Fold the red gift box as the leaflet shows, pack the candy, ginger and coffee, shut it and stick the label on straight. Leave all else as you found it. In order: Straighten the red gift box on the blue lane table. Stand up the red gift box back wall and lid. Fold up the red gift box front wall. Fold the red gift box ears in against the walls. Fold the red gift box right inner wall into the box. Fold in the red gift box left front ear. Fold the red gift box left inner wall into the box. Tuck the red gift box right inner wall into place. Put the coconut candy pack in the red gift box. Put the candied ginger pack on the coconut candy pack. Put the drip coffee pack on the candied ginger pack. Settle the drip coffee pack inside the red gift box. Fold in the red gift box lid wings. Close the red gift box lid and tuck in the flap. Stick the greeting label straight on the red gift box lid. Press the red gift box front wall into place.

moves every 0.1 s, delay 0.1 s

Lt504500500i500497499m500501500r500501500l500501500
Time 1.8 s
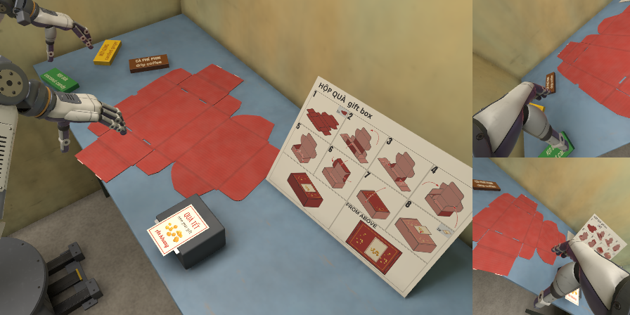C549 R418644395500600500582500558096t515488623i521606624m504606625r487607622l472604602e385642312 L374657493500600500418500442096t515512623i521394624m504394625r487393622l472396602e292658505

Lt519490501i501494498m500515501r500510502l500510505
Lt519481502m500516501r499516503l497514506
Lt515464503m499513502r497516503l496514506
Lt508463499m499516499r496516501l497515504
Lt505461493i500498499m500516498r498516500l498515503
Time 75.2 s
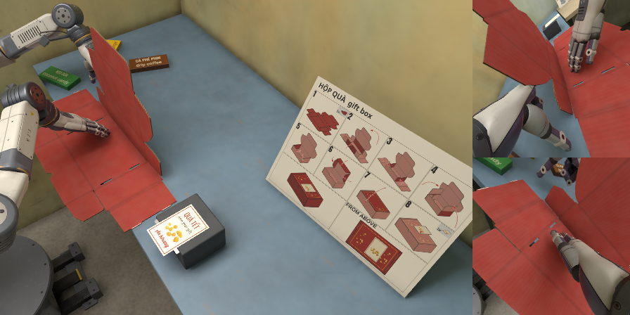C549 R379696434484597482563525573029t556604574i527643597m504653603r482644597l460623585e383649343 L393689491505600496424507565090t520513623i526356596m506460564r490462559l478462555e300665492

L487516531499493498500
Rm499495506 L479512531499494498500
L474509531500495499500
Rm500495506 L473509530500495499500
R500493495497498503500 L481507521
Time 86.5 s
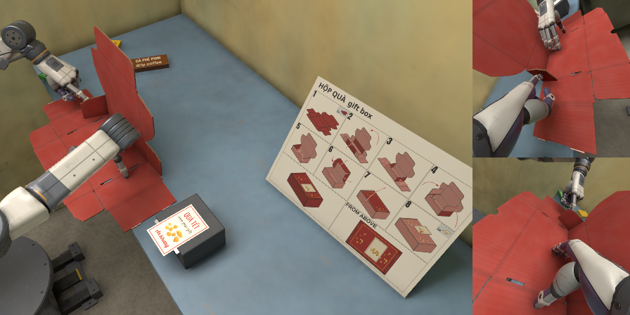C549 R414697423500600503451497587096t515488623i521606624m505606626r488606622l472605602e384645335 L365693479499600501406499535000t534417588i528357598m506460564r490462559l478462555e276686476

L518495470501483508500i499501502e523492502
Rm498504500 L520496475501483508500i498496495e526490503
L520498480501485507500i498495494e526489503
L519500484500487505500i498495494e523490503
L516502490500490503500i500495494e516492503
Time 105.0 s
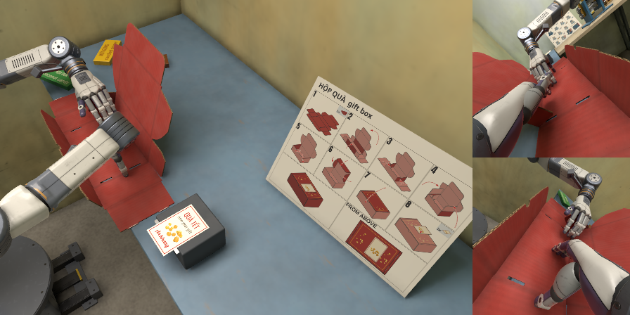C549 R414697423500600503450497587096t515490622i521606624m504607625r487606622l472605602e384645336 L390697464524592470444538574000t556396574i521396625m504393626r488393622l471406607e291677482

L489508492l500495498
Rm500490502 L491508492501501502500
L492509493500501505500
L493509496500502508500l500497498
L495509499502502510500l500500499
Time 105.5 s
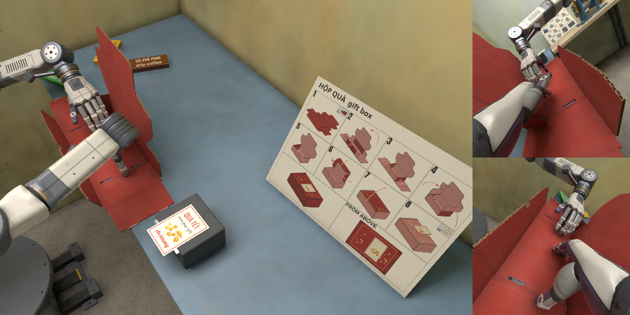C549 R414697423500600503450498587096t515490622i521606624m504607625r487606622l472605602e384645336 L384700461519594473443533575000t556396574i521396625m504393626r488393622l471401605e286679482

R502508497 L497509502505501510500l500502500
R502500498 L499509503504500508500
R502489497497501501500 Ll499497498
R504474494499504501500t500499501m501492502 Lm500503500
R506461491502507501500t499497500m501504499 Li499497499m500505500
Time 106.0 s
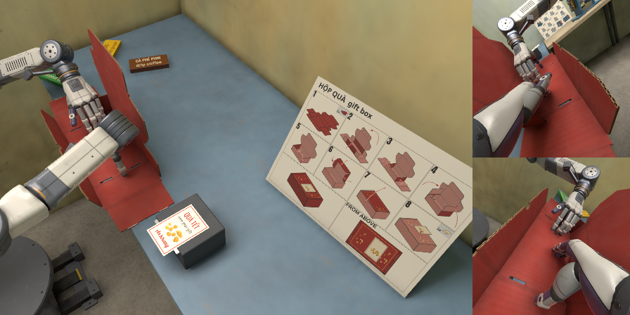C549 R414694422499600501451499587096t516491623i521606624m504598627r487606622l472605602e384644336 L382700461512597479442524578000t556396574i521396625m504392625r488393622l472405607e287678483

R507457487503509502500t499497500m500508498 Lm499507500
R506459488503508502500m500509498 Lm499508501l500495498
R505473493e502487487 Lm499509502
R503490498500502501500
hold
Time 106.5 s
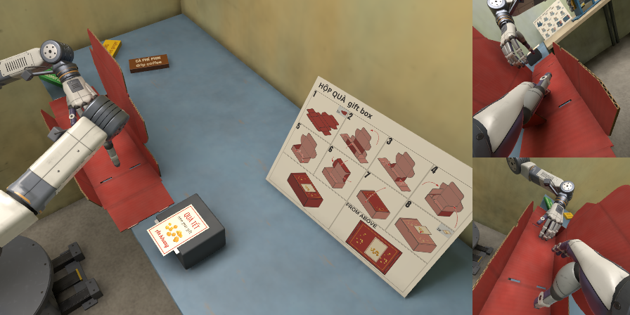C549 R416676417498600506461494592096t515488623i521606624m504606625r487606622l472605602e385637327 L382700461512597478442524578000t556396574i520393624m504393625r488393622l472401605e287678483

Li501501501m500501501l500503502
R501502501 Lm501501501l500506503
Ll499508503
Rt511509501i501508496m500492500r500495500l500495503 Lm500503502l499506503
Rt519520501i502509496m500484501r500486503l499487506 Lm500504502l499502501
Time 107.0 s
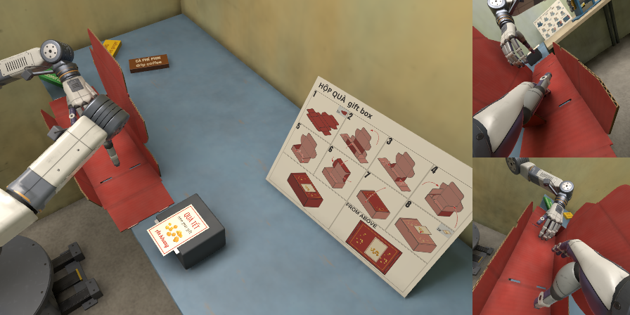C549 R416676417498600505462494592096t515488623i521606624m504606625r487606622l472605602e386637326 L382700461512597478442525578000t556396574i521394624m505392625r488393622l471408608e287678483

Rt518534502i503507496m499484501r498484503l496486507 Lm499506502l501501501
Rt513534500i503510495m498488502r496484502l497486505 L501509501
Rt509536493i502510494m500484498r497484500l498485504
Rt507537487i501512493m501484498r499484499l498485503
Rt504535483i501509494m502485497r501484498l499485502
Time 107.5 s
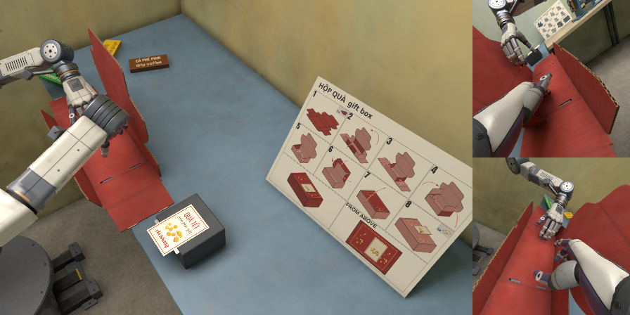C549 R416676417498600505462494592054t539534622i524622616m503582626r484583624l468583611e386637326 L382700461512597478442525578000t556396574i521394624m504392626r488393622l472410609e287678483

Rt500532479i501510493m501485496r502485497l502486501
Rt497528476i501508493m501486495r502485496l504487500
Rt496523478i501507494m500486494r502486495l505487499
Rt497514485i501505495m500487493r502486495l505487498
Rt500506492m500487492r502487494l505488497
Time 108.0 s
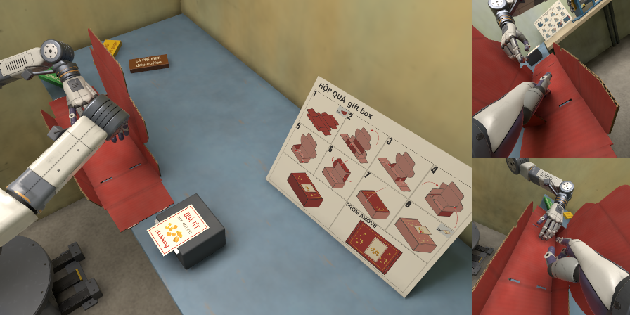C549 R416676417498600505462494592001t540580590i526633608m505560619r487559619l472562612e386637326 L382700461512597478442525578000t556396574i521394624m504393626r488393622l472410609e287678483

Rt503501496i500505495m500488492r502487493l505488496
Ri500505495m500489491r502488492l505488495
Rt504501498i500505495m501490491r502488491l504488495
R502502501t504501498i501505495m500490490r501489491l505489494
R503502501t504501498i501505495m500491490r501490490l507490494
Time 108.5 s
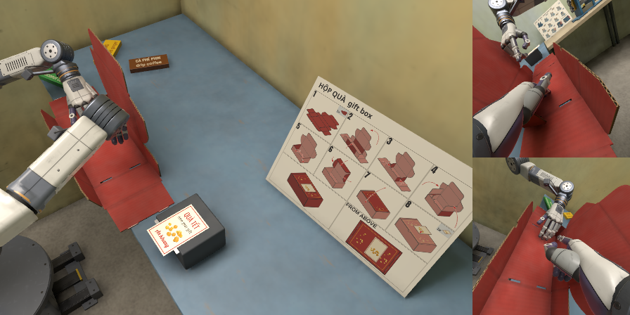C549 R416676417498600505462494592000t543583584i526638603m505542605r490539607l475544606e386637326 L382700461512597478442525578000t556396574i521394624m504393626r488393622l472410609e287678483

R504502502t503501497i501505495m500492490r501491490l507491494
Rt503501496i500504494m500493489r501492489l508494495
Rt503500497i500504496m500494489r501492489l507500498
Rt496498504i500501499m500495489r501493489l505500498
Rt495498504m500497491r501496491l504500498
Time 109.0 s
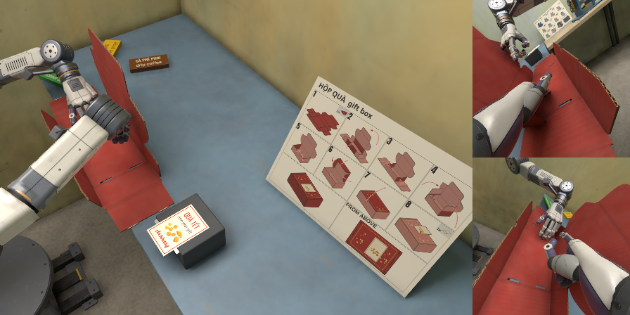C549 R416676418498600505462494592000t548585579i527645595m505530589r491526591l480533599e386637327 L382700461512597478442525578000t556396574i521394624m504393626r488393622l472410609e287678483

Rt497499503m500499493r500498493l504500498e498506501
Rt497499502i500499500m500501495r500500495l503500498e495516505
R501502501t497499502i500501499m500502496r500501495l503500498e491526510
Ri500500499m500502496r500501495l503500498e489530514
Rt497500501i500499500m500502496r500501495l504500497e488530517
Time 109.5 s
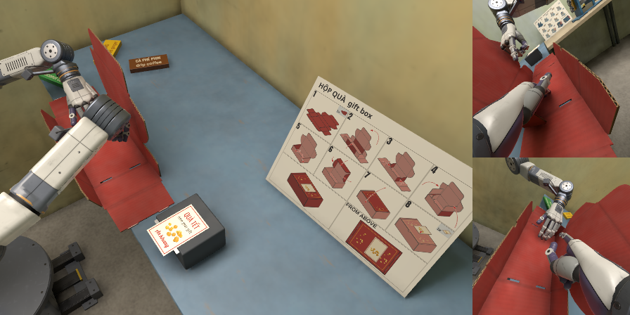C549 R416676418498600505462494592000t541583585i527645596m505529578r492524580l482531596e384642329 L382700461512597478442525578000t556396574i521394624m504393626r488393622l472410609e287678483

Rt497500501i500499501m500502496r500501495e488529520
Rm500502496r500501495l503500497e487528522
Rm500502496r500502496l504500497e486526525
Rm500503496r500502496l504500497e485524528
Rm500503496r499502496l504499496e485522530
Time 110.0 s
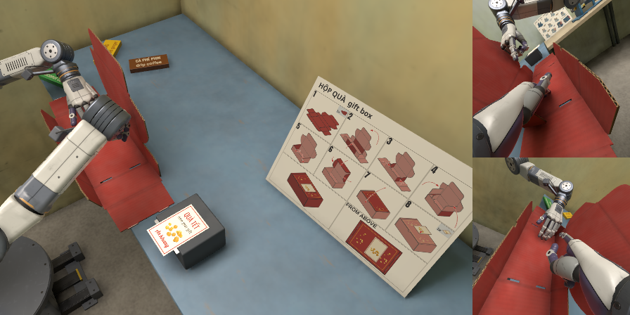C549 R416676417498600506462494592000t538583586i527644597m505532572r492526573l483531593e378656339 L382700461512597478442525578000t556396574i521394624m504393626r488393622l472410609e287678483

Rm500503497r499502496e485519532
Rm500503497r499502496l503500496e485516533
Rm500503497r500502496l503500496e485513535
Rm500503497r500503496l503500496e485510536
Rm500503497r500503497l503499495e485507536
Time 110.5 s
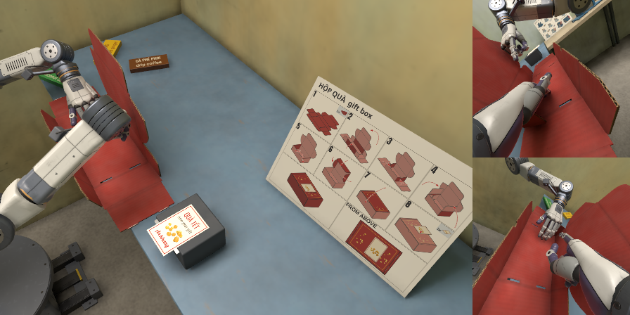C549 R416676417497600506462494592000t538583586i527644597m505537566r491530566l484530588e370666355 L382700461512597478442525578000t556396574i521394624m504393626r488393622l472410609e287678483

Rr499503497l503499495e489503527
Rr499503497l503499495
Rr499503497l503499495
Rr500503497
Rr500503498l502500496
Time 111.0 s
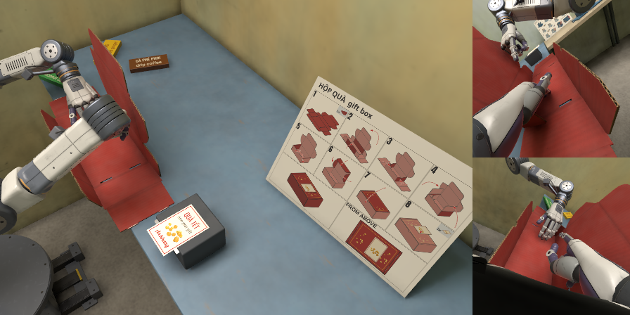C549 R416676417498600505462494592000t538583586i527644597m505540564r490535560l485528583e366667365 L382700461512597478442525578000t556396574i521394624m504393626r488393622l472410609e287678483

Rl502500496
R505501493l501500496
R511501477l501500496e508499476
R516502464l501500496e513496460
R519502458500501500500l501500496e514493453
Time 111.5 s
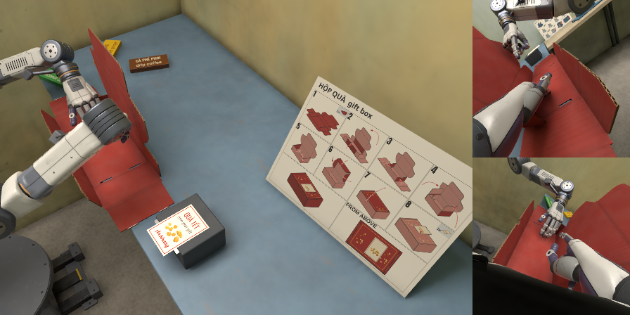C549 R418676412498600505462495592000t538583586i527644597m505540564r491538558l485528578e367667362 L382700461512597478442525578000t556396574i521394624m504392626r488393622l472410609e287678483

R521502459500502500500l500500496e513490454
R524502462500505500500l500500496e512488456
R527503463499507500500l500500496e512485458
R528503464499508500500l500500496e510483461
R530504467499507500500l500501496e510481470
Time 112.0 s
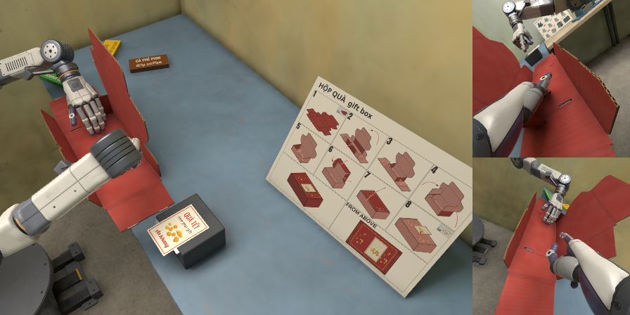C549 R429677392499600504469495595000t538583586i527644597m505540564r491538559l483528573e374662340 L382700461512597478442525578000t556396574i521394624m504393626r488393622l472410609e287678483

R534506474499506500500l500501496e512479486
R539509481l501501496
R543511486l501501496
R542514492500503500500l500501496
R537516500499507499500l500502497
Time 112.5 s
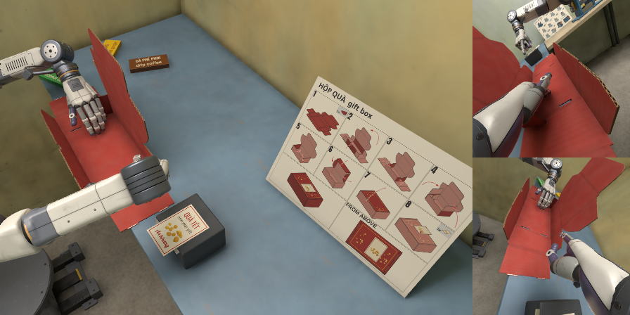C549 R447680381499600504475496597000t538583586i527644597m505540564r491538559l483529567e381650334 L382700461512597478442525578000t556396574i521394624m504393626r488393622l472410609e287678483

R528521511498509499500l500502497
R518525523l500502497
R508530532500501500500l500502497
R497534535503498500500l500502497
R488531524504497500500l500502497
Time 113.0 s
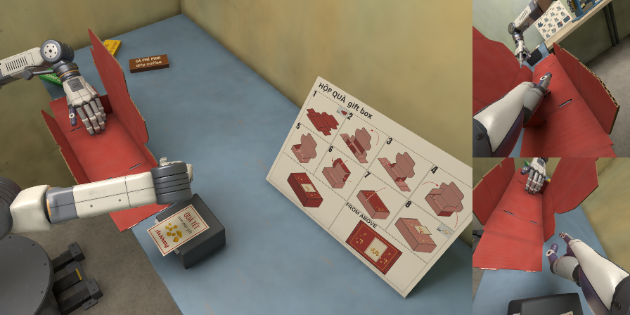C549 R456691389499600504483496599000t538583586i527644597m505540564r491538559l481532562e386641346 L382700461512597478442525578000t556396574i521394624m504393626r488393622l472410609e287678483

R482521502503496500500l500502497
R478510486l500502497
R472505482499501500500l500502497
R467503488498505500500l500502497
R464502496496507500500i501499501l499502497
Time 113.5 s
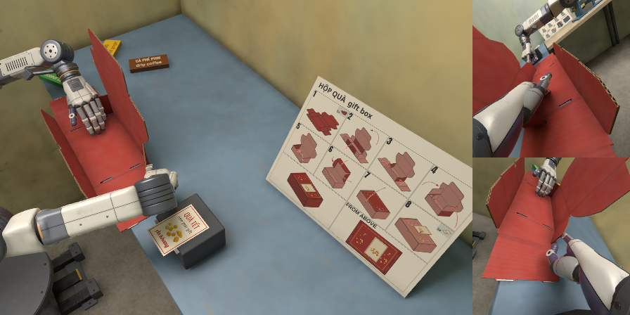C549 R445698388499600506481494598000t538583586i526644596m505540564r491538559l480535558e379655340 L382700461512597478442525578000t556396574i521394624m504393626r488393622l472410609e287678483

R462501503495510500500i502498501l499502498
R462500509494512500500i504499501l499502498
R464498515493514500500i505499500
R468496520493516501500i506501499
R472495523492517501500i504502498
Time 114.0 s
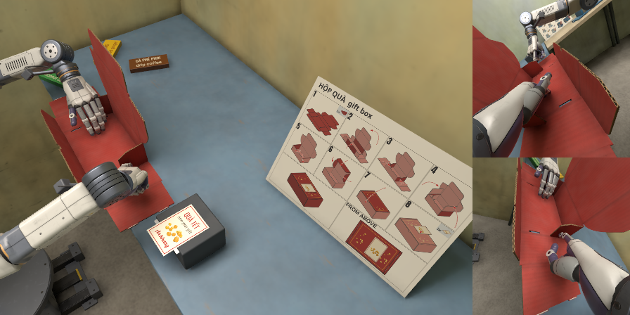C549 R426697390500600496502504600000t538583586i528642598m505540564r491538559l479537554e364670328 L382700461512597478442525578000t556396574i521394624m504393626r488393622l472410609e287678483

R478495525492517502500i501503498
R483495525493516502500i497503497
R488496525494515502500i494502497
R493497521496512501500i492504494
R498499517498509501500i492504494
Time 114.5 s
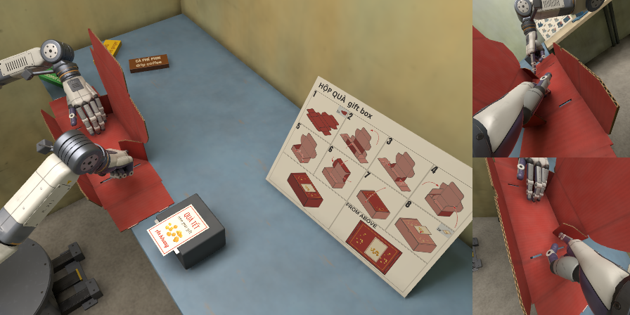C549 R416694401495599485529516595000t538583586i527643597m505540564r491538559l479537554e360674333 L382700461512597478442525578000t556396574i521394624m504393626r488393622l472410609e287678483

R501500511
R502501506500502500500i500504494
R505502494502496500500i506504494
R512502475505487499500i512504495
R522501460507482498500i512503495
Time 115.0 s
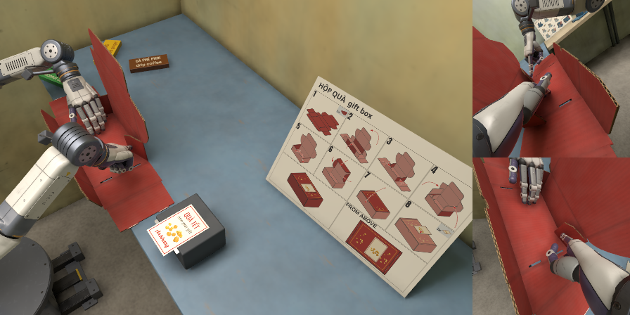C549 R416694403495599486531515594000t538583586i524646595m505540564r491538559l479537554e360675336 L382700461512597478442525578000t556396574i521394624m504392626r488393622l472410609e287678483

R532497455507483499500i512503494
R530493456505489500500i502499500
R515490454501494500500i495497505
R496491452499497500500i491496507
R484491450498499500500i493497505
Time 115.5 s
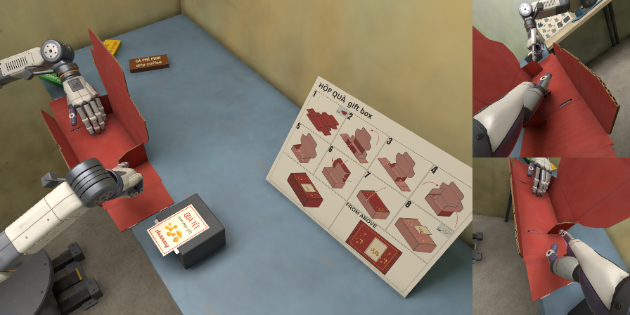C549 R426691381499600493510507599000t538583586i532647593m505540564r491538559l479537554e363669323 L382700461512597478442525578000t556396574i521394624m505393626r488393622l472410609e287678483

R479494452i497498502e478501463
R475499455498500501500i499500500e474502465
R471507460i500499500e468503467
R467516465e461505469
R465521481499500501500
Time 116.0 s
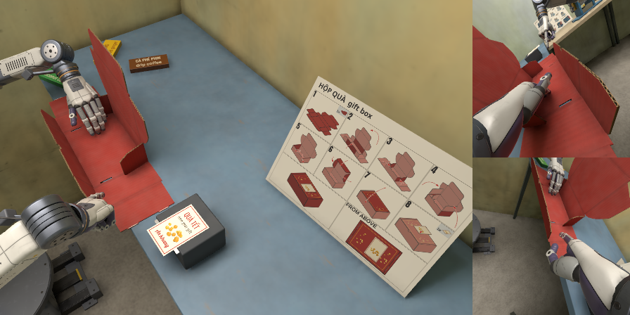C549 R413690358500600491510509599000t538583586i527644597m505540564r491538559l479537554e351669304 L382700461512597478442525578000t556396574i521394624m504393626r488393622l472410609e287678483

R468518508
R482511527499499501500i500501500
R506502528500497501500
R525495521500495500500
R531493520500494500500
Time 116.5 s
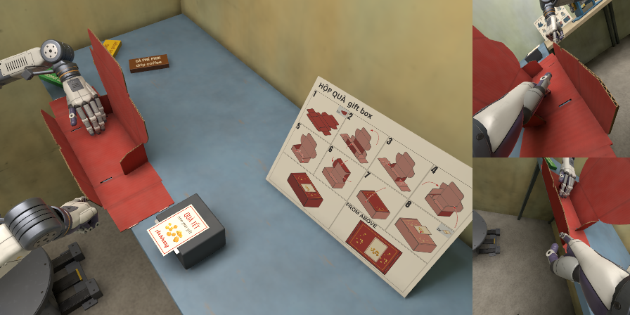C549 R405695363499600490507510599000t538583586i527644597m505540564r491538559l479537554e342673302 L382700461512597478442525578000t556396574i521394624m504392626r488393622l472410609e287678483

R528494524500492500500i499502497
R524494529500489500500i498504494
R520496532500485500500i497504494
R517497534500482500500i497504494
R512499534500480500500i498502496
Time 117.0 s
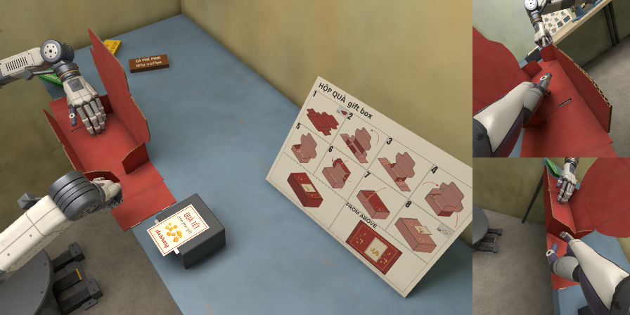C549 R417692375501599490488510599000t538583586i526645595m505540564r491538559l479537554e359669314 L382700461512597478442525577000t556396574i521394624m504392626r488393622l472410609e287678483

R506499533500479500500i499501499
R501500531500478500500i502499503
R497501527500479500500i504496506
R495503522500481500500i506495506e512493515
R493505517500484500500i506493507e509493508
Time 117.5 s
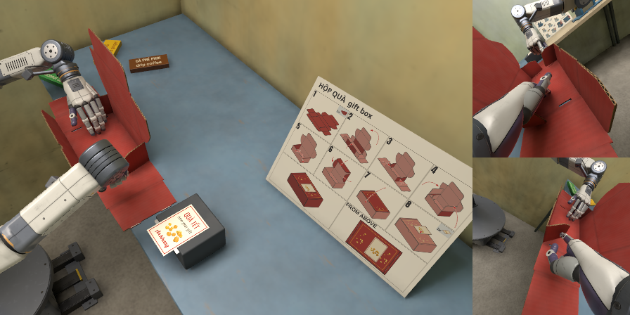C549 R418691390505599491454510588000t538583586i527643597m505540564r491538559l479537554e369664328 L382700461512597478442525578000t556396574i521394624m504392626r488393622l472410609e287678483

R492506512500488500500
R493506508500492501500i501499501
R494505505500494501500i497505495
Ri493509489
R503499496500505500500i491509489
